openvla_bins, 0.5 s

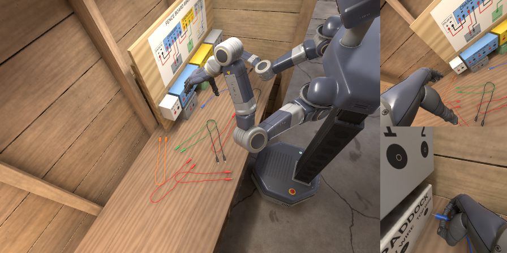R 291 -525 1561, -31 35 88, 43 -78 46, 1, tips 18 35 106, 19 56 107, 6 45 63, -10 43 56, -22 42 51. L 54 -147 794, 16 57 81, 88 28 -38, 96, tips 15 12 123, 21 -106 124, 4 -106 125, -13 -107 122, -28 -104 102. Base. Camera 1047, -16 -57 -81

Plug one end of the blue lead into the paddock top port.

128 128 129 128 128 128 0 129 127 129 128 129 129 128 128 128 128 128 128 128 128 128 128 128 128 128 128 128 255 128 128 128 128 128 128 128 128 128 128 128 128 128 128 128 128 128 128
